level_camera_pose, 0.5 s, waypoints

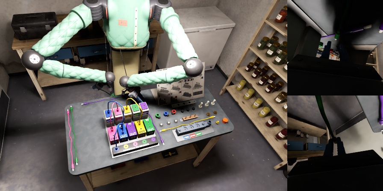R -311 1159 1056, -64 74 19, -29 0 -96, 13. L 77 1155 939, 64 74 -19, 29 0 96, 26. Base. Camera 1210, 6 76 65, 100 -8 0
R422790514436574519471500404013 L519789485564574481529500596026 B500500500

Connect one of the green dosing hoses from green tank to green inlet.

R422790514436574519471500404000 L520798485565574483525500597026
